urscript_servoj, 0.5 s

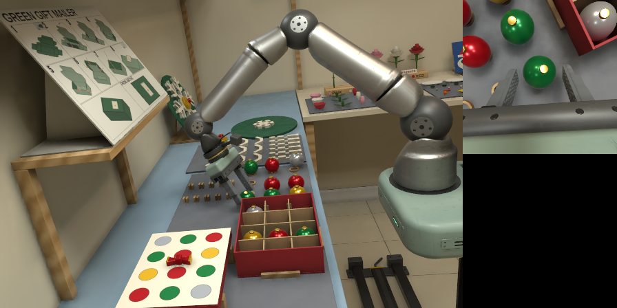R joints 27 46 31 92 -14 74 31, 507 -26 55, -44 13 -89, 38 92 -5, 60. Torso joints 469. Base. Camera 384 972 551, 13 -93 -35, -99 -8 -14
servoj([0.4641, 0.8024, 0.5362, 1.6085, -0.2488, 1.2912, 0.5455])
rq_move(116)
set_torso([0.469])
set_base([0.000, 0.000, 0.0000])

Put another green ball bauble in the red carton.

servoj([0.3673, 0.6173, 0.5121, 1.8030, -0.4599, 1.0716, 0.5812])
